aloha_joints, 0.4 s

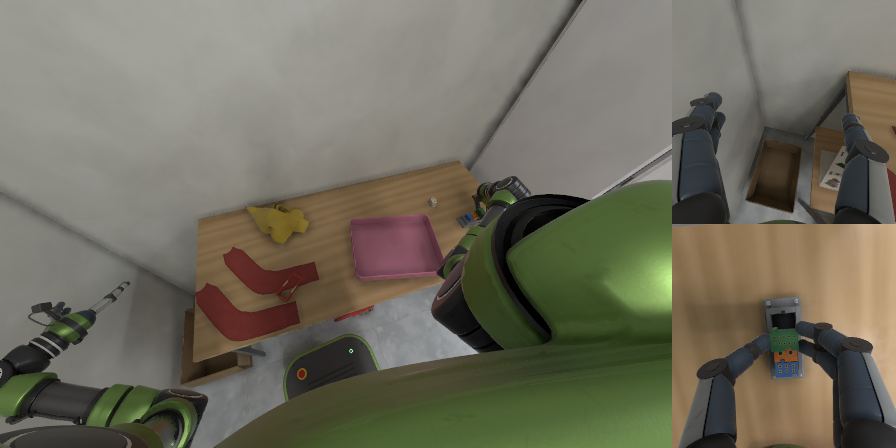R joints 63 30 69 27 -66 110, 394 -805 67, -5 -32 -94, -100 7 3, 25, tips 0 -21 145, 12 21 146, -12 21 146. L joints 58 12 98 69 -104 35, 519 548 172, 86 8 -51, 8 -100 -2, 126, tips 0 75 145, 12 -74 147, -12 -74 147. Torso joints 608. Base. Camera 98 -27 821, 51 -20 -84, -37 -93 0
[1.007, 0.207, 1.702, 1.206, -1.812, 0.614, 1.00, 0.000, 0.075, 0.145, 0.012, -0.074, 0.147, -0.012, -0.074, 0.147, 1.107, 0.527, 1.199, 0.463, -1.145, 1.916, 0.20, 0.000, -0.021, 0.145, 0.012, 0.021, 0.146, -0.012, 0.021, 0.146, 0.608, 0.000, 0.000, 0.000]

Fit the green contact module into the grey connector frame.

[1.006, 0.206, 1.703, 1.205, -1.812, 0.615, 1.00, 0.000, 0.075, 0.145, 0.012, -0.074, 0.147, -0.012, -0.074, 0.147, 1.106, 0.526, 1.144, 0.475, -1.094, 1.888, 0.08, 0.000, -0.011, 0.141, 0.012, 0.011, 0.143, -0.012, 0.010, 0.143, 0.608, 0.000, 0.000, 0.000]
